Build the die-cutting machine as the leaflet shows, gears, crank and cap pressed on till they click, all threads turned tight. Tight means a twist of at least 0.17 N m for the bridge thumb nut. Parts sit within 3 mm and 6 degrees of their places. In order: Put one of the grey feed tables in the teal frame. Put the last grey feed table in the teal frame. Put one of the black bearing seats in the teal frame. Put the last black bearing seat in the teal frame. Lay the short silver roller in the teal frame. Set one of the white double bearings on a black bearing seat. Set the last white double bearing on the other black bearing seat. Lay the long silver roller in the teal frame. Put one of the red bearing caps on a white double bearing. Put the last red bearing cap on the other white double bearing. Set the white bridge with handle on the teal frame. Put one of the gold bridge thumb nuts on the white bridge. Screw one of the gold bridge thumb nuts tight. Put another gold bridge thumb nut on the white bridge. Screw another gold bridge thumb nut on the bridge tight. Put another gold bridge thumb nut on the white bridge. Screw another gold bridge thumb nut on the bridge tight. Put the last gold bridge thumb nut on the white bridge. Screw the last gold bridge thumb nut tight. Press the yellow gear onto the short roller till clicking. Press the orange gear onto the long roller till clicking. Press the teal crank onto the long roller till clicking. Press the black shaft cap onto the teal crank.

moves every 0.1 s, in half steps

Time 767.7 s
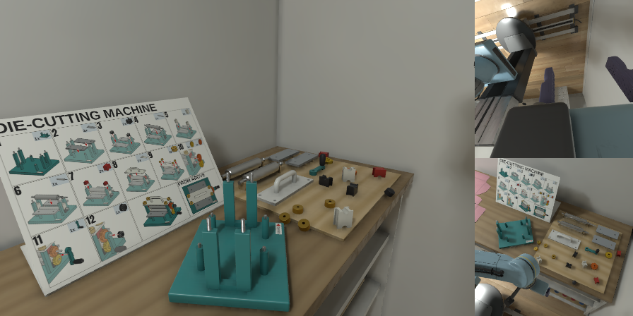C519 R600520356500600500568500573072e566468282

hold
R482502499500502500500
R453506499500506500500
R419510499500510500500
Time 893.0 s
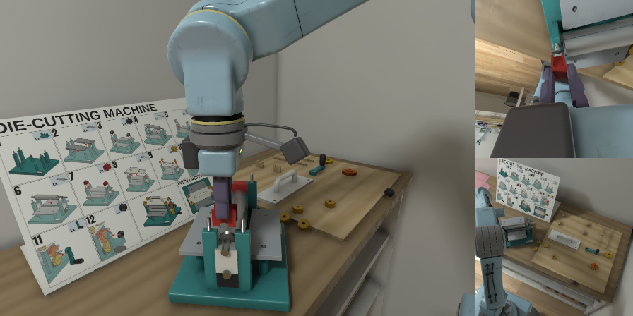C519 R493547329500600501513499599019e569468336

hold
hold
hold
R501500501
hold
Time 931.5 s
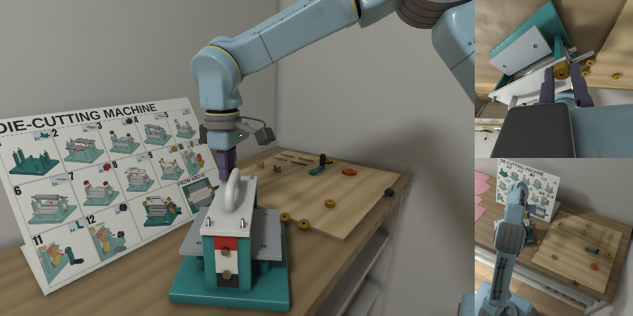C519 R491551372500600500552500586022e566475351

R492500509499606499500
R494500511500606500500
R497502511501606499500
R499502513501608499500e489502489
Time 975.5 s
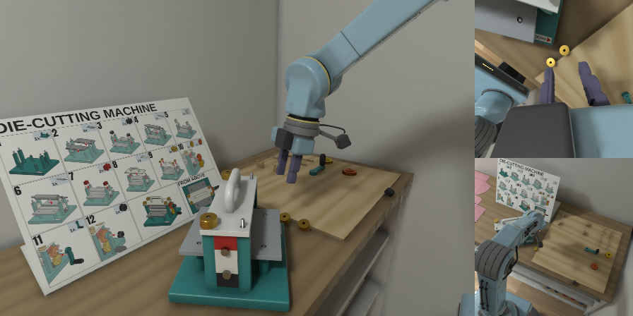C519 R524558378482598498462495592035e589463339

R514564517507462504500
R507564510503478503500
R503556503
R500530497
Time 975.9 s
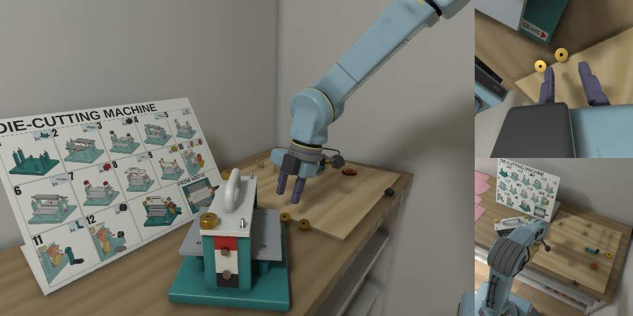C519 R526570381480598497445491583035e587467348

hold
hold
hold
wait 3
R496518501
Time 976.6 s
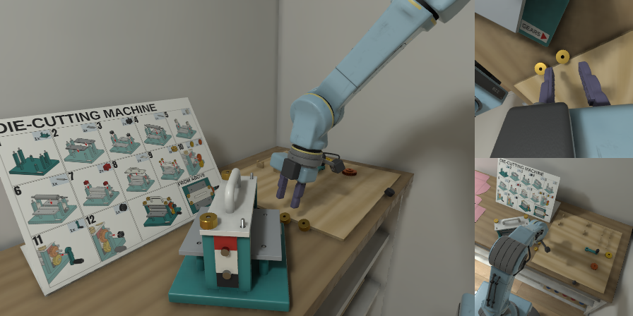C519 R526572380480598498446491584035e587467349

R493536501499500501500
R492542500
R493536499499500501500
R492526500
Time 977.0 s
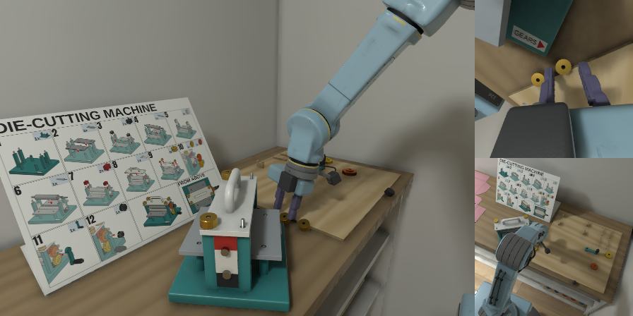C519 R525580380479598497446491584035e583470354

R494518503
R496508501
hold
R500500500
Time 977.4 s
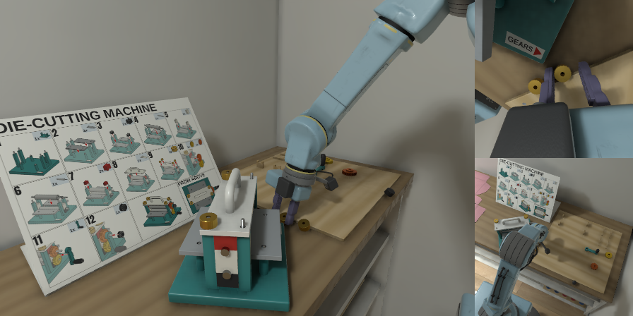C519 R524583381479598497446491584035e581472356

R500500500500500500484
R500500500
hold
hold
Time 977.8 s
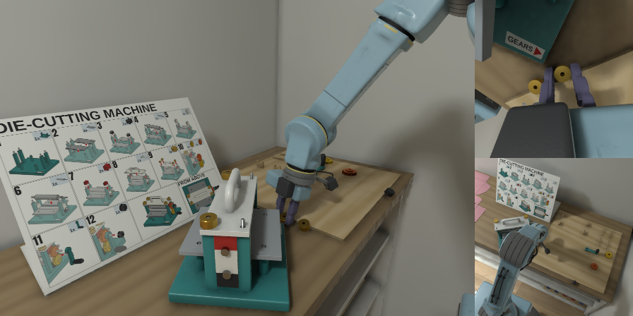C519 R524583381479598496446491584024e581472356

hold
hold
hold
R500500500500500500496
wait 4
R500472500500496500500
R496442499497492500500
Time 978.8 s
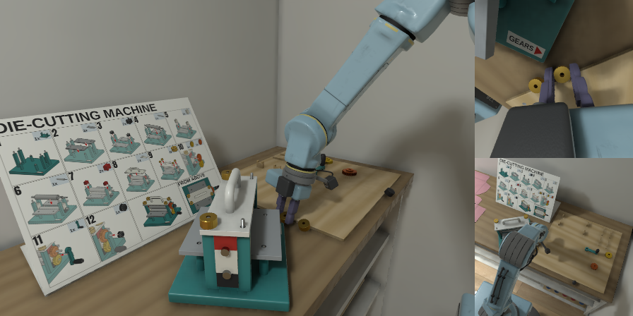C519 R524580381479598496445492583022e583471355

R487416493493476501500
R477400489487458502500
R473400487483446503500
R470410485480440503500
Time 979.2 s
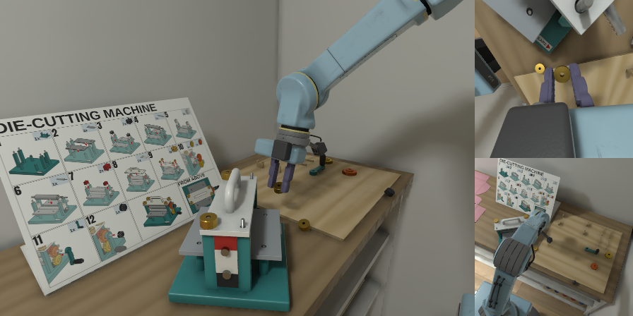C519 R520560378481597483424497565022e589468352

R470420485480438503500
R470422485480438503500
R472422486480438503500
R472426486482440502500
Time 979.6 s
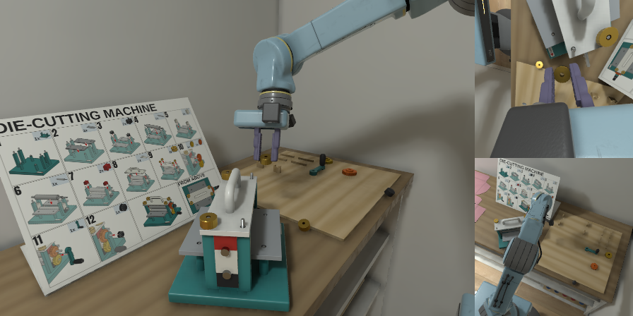C519 R513542375492592463403501523022e587471358

R473440487482442502500
R474462489483446500500
R482498493486460500500
R487530493492474500500
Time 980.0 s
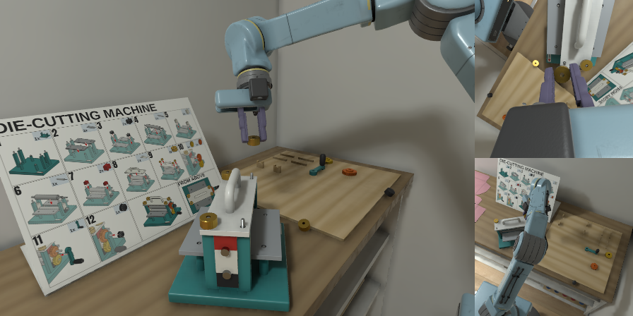C519 R508534372508587452401501485022e579479366

R494548497496486501500
R497550497
R500530500
R500510500500500500500
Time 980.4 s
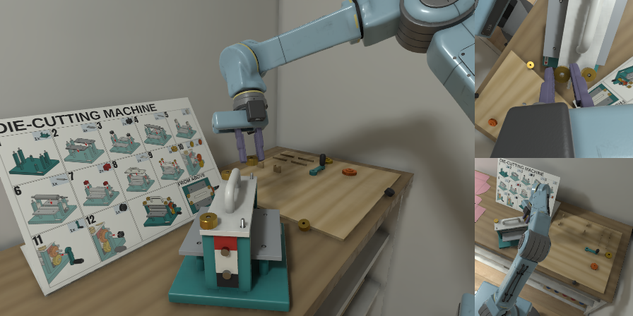C519 R508543372510586451402500479022e577482370

hold
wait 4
R500502500
R500506500499500499500
R500510500
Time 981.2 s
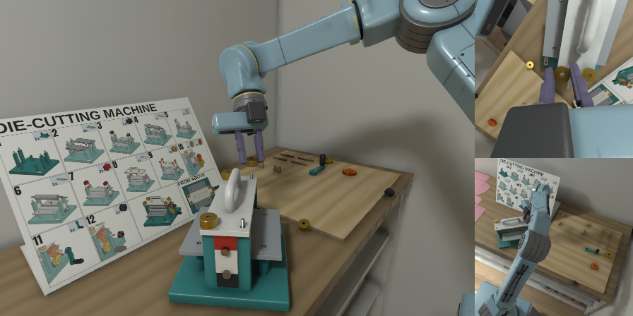C519 R508544372511586450402500479022e577482370

R500510500497500500500
R500510500496500499500
R501512501
R500510500
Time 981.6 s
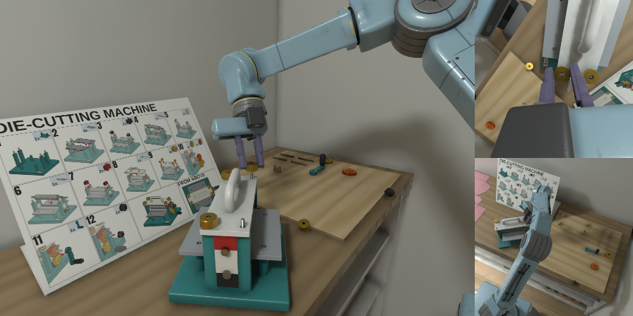C519 R508546372512585449402501479022e577484372

R501506499
R500506500
R500506500
R500506500
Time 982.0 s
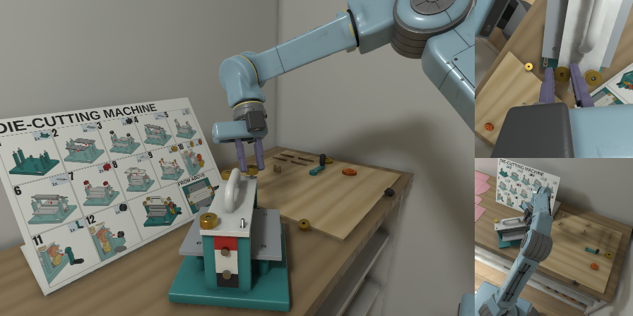C519 R508548372512585449402501479022e576484372

R500504500
R500504500
R500504500
R500504500
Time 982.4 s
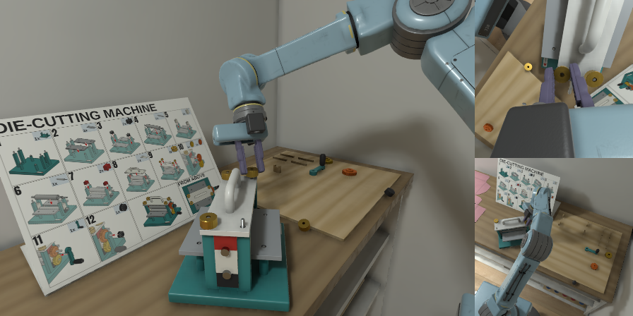C519 R508549372512585449402501479022e576484372

R500504500
R500506500
R500506500
hold
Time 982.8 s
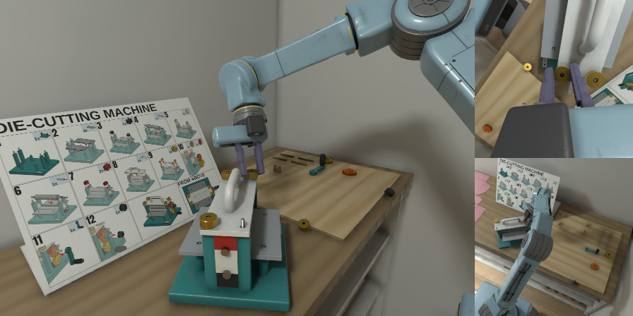C519 R508550372512585449402501479023e576485373

R500500500
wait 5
R500500500500500500510
R500500500500500500507
hold
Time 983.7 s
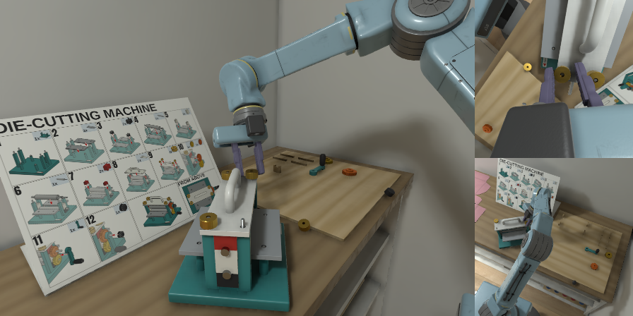C519 R508550372512585449402501479030e576485373

hold
R500500500501500501500
R501500501507500501500
R503502503518500504500
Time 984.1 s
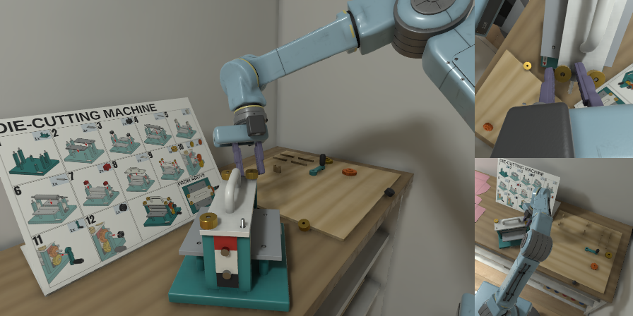C519 R508550372511587452402501479030e577484372

R503502503533500507500
R501502504542500508500
R499504504548500511500
R499504507547500512500
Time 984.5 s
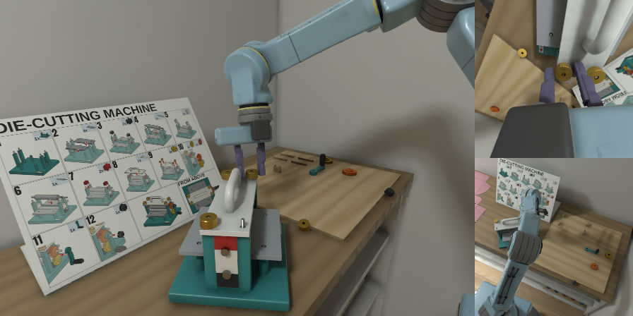C519 R508551373504598482402500479030e579475361

R500500506541498510500
R499500501530498507500
R497500500
R497500500503516500489
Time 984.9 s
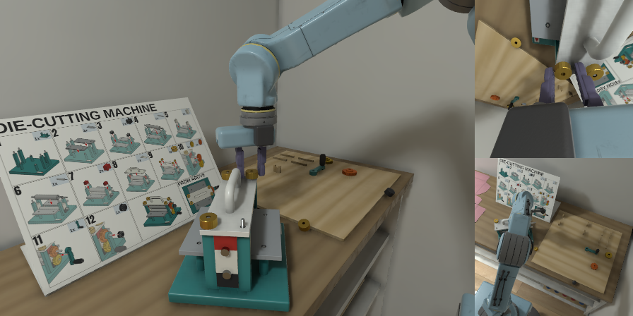C519 R508551374500600500402500480030e581470353

R497502497500542500500
R497500492500566500500
R497500492500586500500
R496500490500598500500
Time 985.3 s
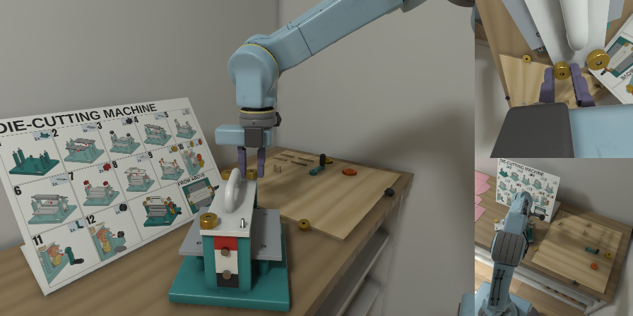C519 R507551372500600500406500534023e579469349

R494500492500602500494
R491500492500604500500
R491500494500602500500
R490500496500602500500
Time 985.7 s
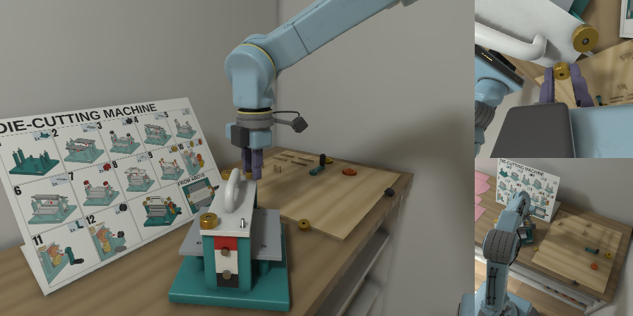C519 R506551370499600500457500590022e576468344

R490500499499602499500
R490500499499602499500
R490500501500604500500
R490500504500604500500
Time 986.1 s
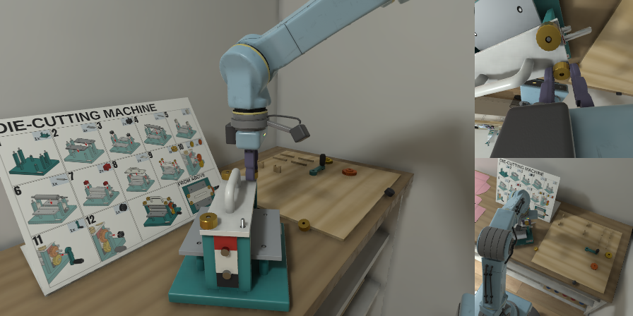C519 R504551370500600500534500594022e573468341

R492500506500604500500
R492500509500606500500
R493500510499608499500
R496500510499606499500e487504496
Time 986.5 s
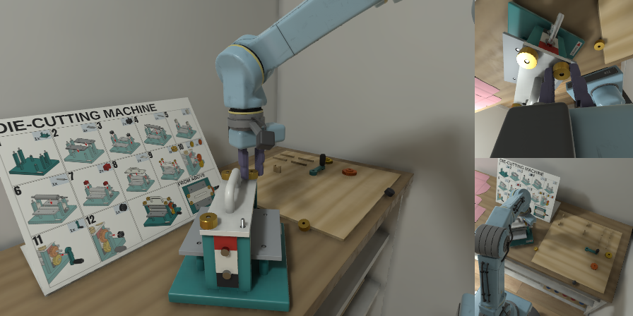C519 R502551372500600499592501540022e569468338

R497500511501606499500e489504494
R500500511501606499500
R502500513500606500500
R504500513500606500500
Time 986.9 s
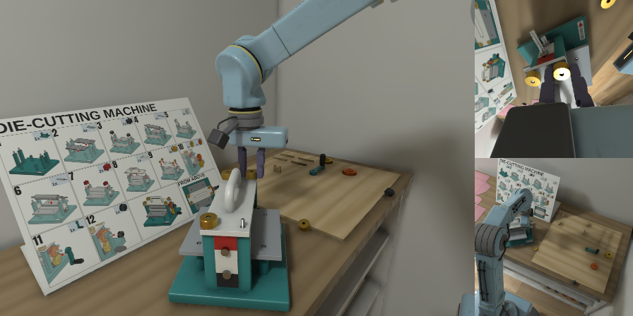C519 R502551374500600500592500460022e567469336

R506500511500606500500
R507500510500606500500
R510500507499606499500
R511500506499604499500
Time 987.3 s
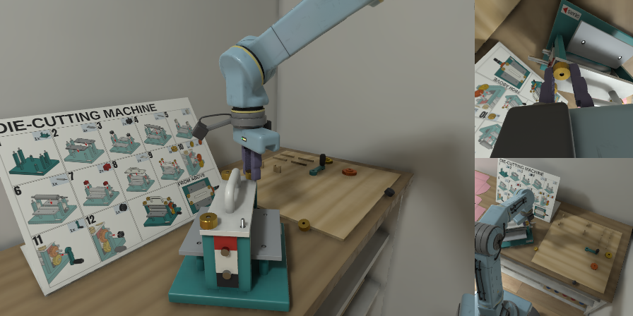C519 R503551375500600500534500406022e565469332

R511500503500606500500
R511500503501604499500
R510500501501590499500
R508500500500568500510
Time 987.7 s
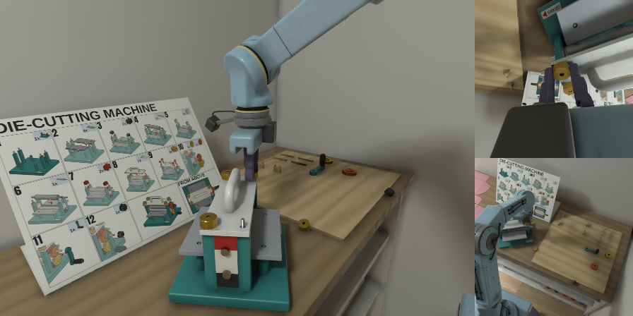C519 R505551376500600500464500407023e564469328

R503500503500518500507
R497500503500462500500
R492502503500422500500
R490500504500402500500
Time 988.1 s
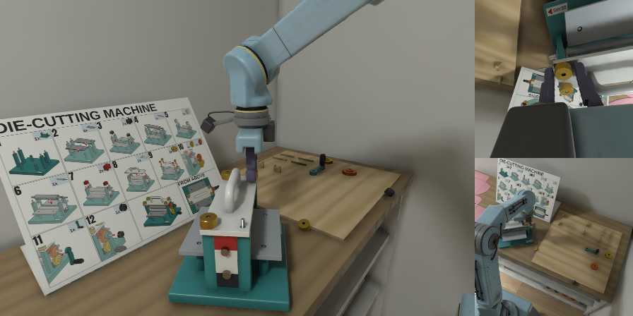C519 R505551376500600500497500400030e564469329

R487500502500394500500
R487500499500394500500
R487500493500392500500
R490500490500390500500e510500521
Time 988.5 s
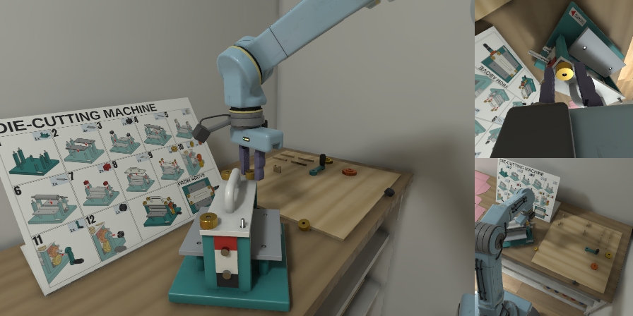C519 R502551375500600500571500430030e565469333

R491500489500388500500
R494500489500388500500
R497500486500390500500
R500500486500394500500
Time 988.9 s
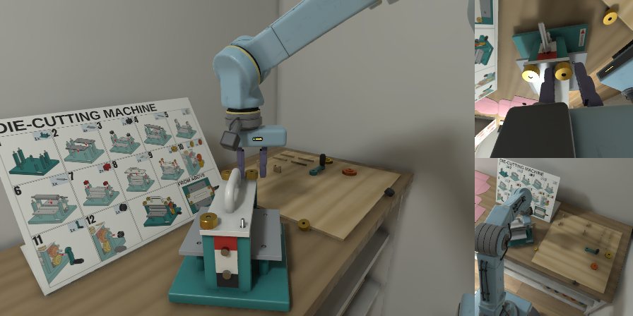C519 R501551373500600500600500507030e567469337

R501500487500394500500
R504500487500394500500
R508500489500394500500
R510500490500394500500
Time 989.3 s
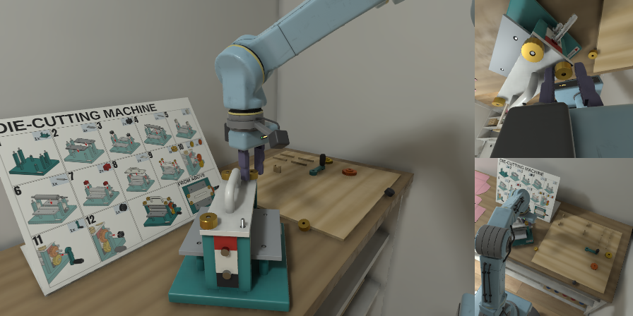C519 R502551370500600500564500577030e570468339

R510500493500394500500
R513500496500396500500
R513500498500396500500
R513500501500398500500
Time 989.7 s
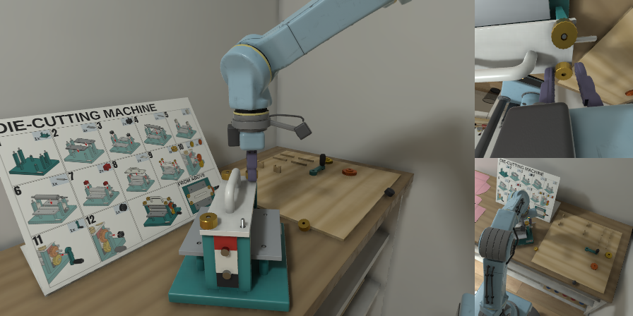C519 R505551369500600500489500599030e574468342

R513500504500398500500
R513500504499398501500
R510500507499398501500e520504525
R509500508500400500500
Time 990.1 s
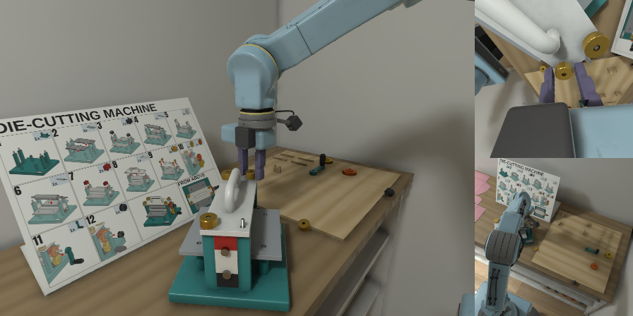C519 R507551370500600500429500570030e578468346

R506500511500400500500
R503500511500398500500
R502500513500406500500
R499500510500424500500
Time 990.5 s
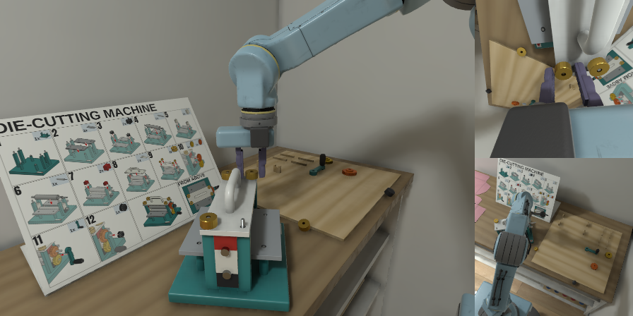C519 R508551373500600500400500495030e580470351

R497500506500448500500
R499500501500476500500
R500500500
hold
hold
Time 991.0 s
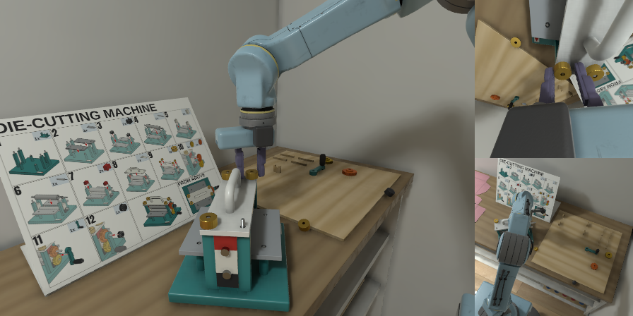C519 R508551374500600500402500479030e581470353

R500500497500528500489
R499500493500558500500
R497500492500580500500
R496500490500594500500
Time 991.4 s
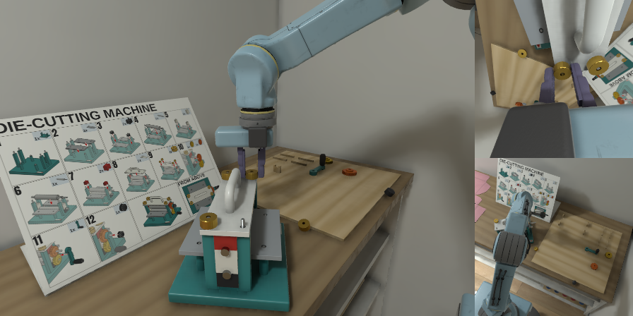C519 R507551373500600500401500516024e579469350

R494500492500602500500
R493500493500602500493
R491500494500602500504
R490500496500602500500
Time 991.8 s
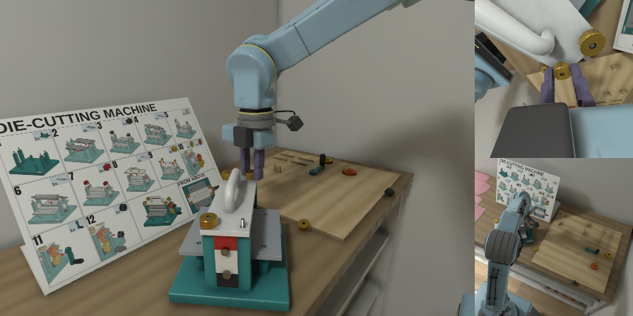C519 R506551371500600500441500581024e577468345

R489500497500602500500
R489500500501600499500
R489500503501602499500
R490500504500604500500
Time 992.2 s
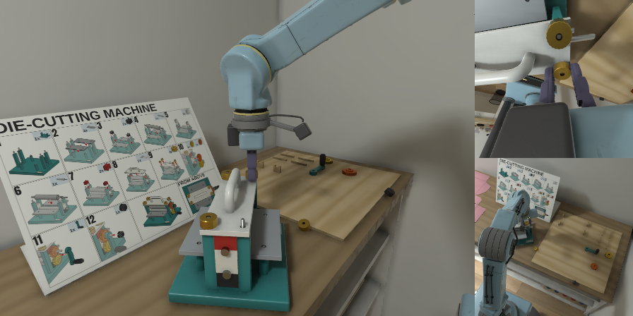C519 R504551370500600500515500599024e573468341

R490500507500606500500e486502494
R492500509500606500500e487504496
R493500510500606500500
R494500511500606500500
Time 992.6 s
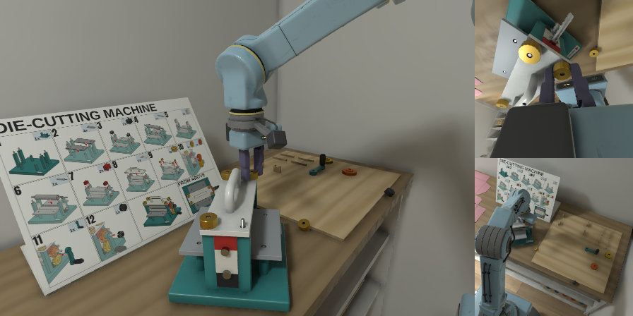C519 R502551371500600500582500557024e570469339

R497500511500606500500
R499500513500606500500
R502500513500606500500
R504500513501608499500
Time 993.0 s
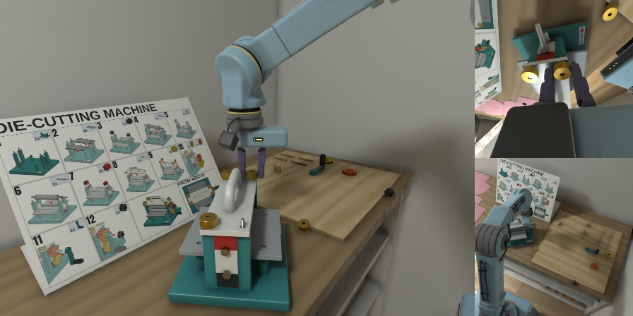C519 R501551373499600500598501480024e567469336

R507500513500606497500
R509500511499604499500
R511500508500606500500
R511500506500608500500
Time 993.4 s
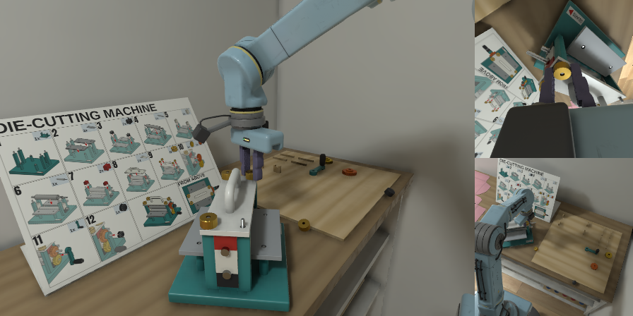C519 R503551375500600500553500415024e565469333

R513500504501606499500
R513500501501606499500
R511500500500598500500
R510500499500582500500
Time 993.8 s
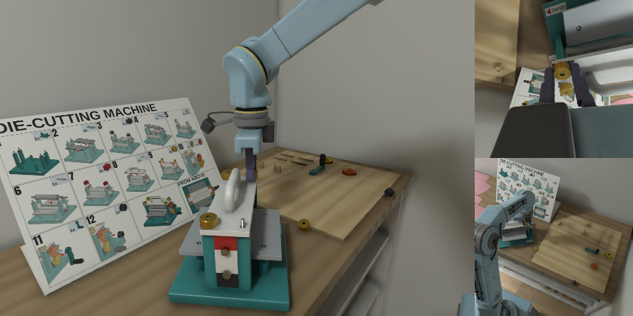C519 R505551376500600500477500403024e564469329

R506500500500544500510
R500500503500488500506
R496500504500440500500
R490500504500410500500
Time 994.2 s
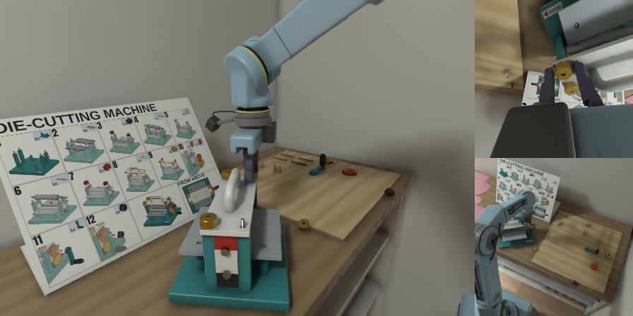C519 R505551376500600500478500402030e564469329

R489500503500398500500e507502527
R487500499500396500500
R487500496500394500500
R489500492500390500500
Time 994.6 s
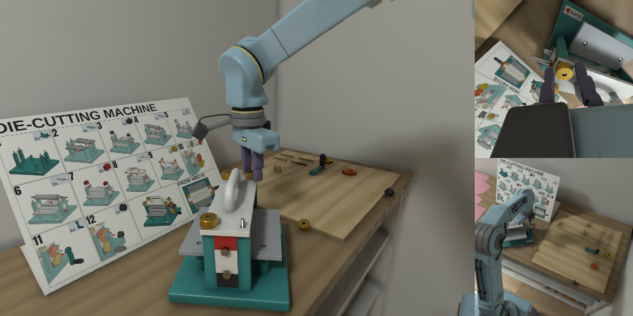C519 R503551376500600500546500411030e565469334

R491500492500390500500
R494500489500390500500
R494500486500390500500
R497500486500390500500
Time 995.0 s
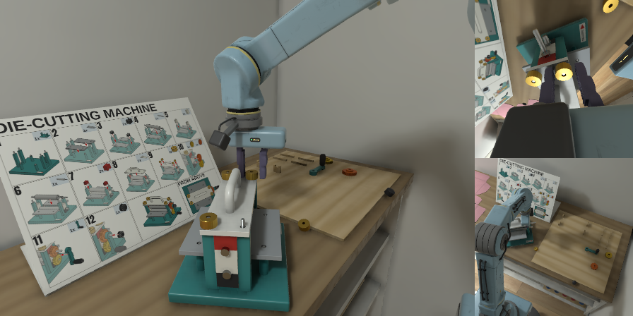C519 R501551374500600500599500486030e567469337

R501500487500394500500
R504500487500394500500
R507500487500394500500
R510500490500394500500
